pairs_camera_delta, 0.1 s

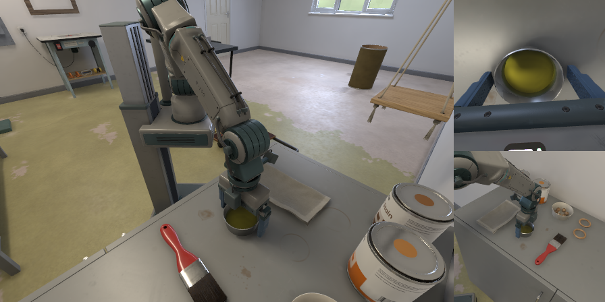R 37 163 517, 1 81 59, 71 41 -57, 110. Camera 460, -1 -81 -59

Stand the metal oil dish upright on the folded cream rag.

position x=+0 y=-1 z=-1 rotation rx=-0.1 ry=+0.0 rz=+0.0 grip=-7
